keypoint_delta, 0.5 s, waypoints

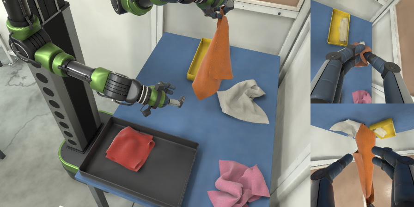R 76 659 617, 66 50 57, -65 0 76, 36, tips 0 -27 145, 12 26 146, -12 26 146. L 214 412 750, 50 68 54, 87 -35 -35, 0, tips 0 6 145, 12 -3 146, -12 -4 148. Base. Camera 892, 0 75 66, 100 0 0

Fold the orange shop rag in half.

R500500500503500497497500504t500500500i500501500m500501500 L500500500t500477487i500515492m500520489 B500500500
